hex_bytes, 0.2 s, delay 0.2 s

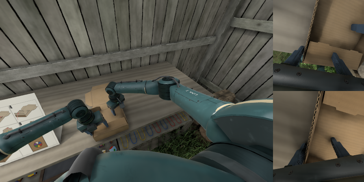R -128 571 410, 3 100 2, -63 4 -78, 69. L -208 527 251, 13 99 7, 88 -15 45, 79. Base. Camera 1408, 0 69 73, 100 0 0

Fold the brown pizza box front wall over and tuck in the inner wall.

8008008008008008005DE78776F7F9807817472476800800800
